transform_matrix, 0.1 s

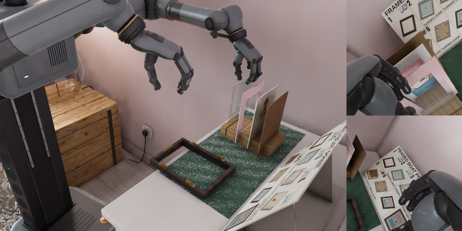R 588 -14 367, 10 7 -99, 90 41 12, 40, tips 17 19 124, 26 75 125, 6 75 125, -15 76 121. L 645 415 228, -1 0 -100, -98 21 1, 20, tips 17 -28 124, 25 -65 124, 6 -64 125, -13 -40 67. Base. Camera 907 -543 666, -42 73 -53, 86 51 2
right matrix: -0.416 0.903 0.104 0.588 0.909 0.411 0.067 -0.014 0.017 0.123 -0.992 0.367; gripper: 0.040; thumb: 0.017 0.019 0.124; index: 0.026 0.075 0.125; middle: 0.006 0.075 0.125; ring: -0.015 0.076 0.121
left matrix: -0.206 -0.979 -0.007 0.645 -0.979 0.206 -0.001 0.415 0.002 0.007 -1.000 0.228; gripper: 0.020; thumb: 0.017 -0.028 0.124; index: 0.025 -0.065 0.124; middle: 0.006 -0.064 0.125; ring: -0.013 -0.040 0.067
base: 0.000 0.000 0.000

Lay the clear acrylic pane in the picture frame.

right thumb: 0.017 0.018 0.124; ring: -0.016 0.076 0.121
left matrix: -0.205 -0.979 -0.010 0.645 -0.979 0.205 0.000 0.414 0.002 0.010 -1.000 0.212; gripper: 0.013; thumb: 0.017 -0.032 0.123; index: 0.025 -0.061 0.124; middle: 0.006 -0.059 0.125; ring: -0.013 -0.040 0.066
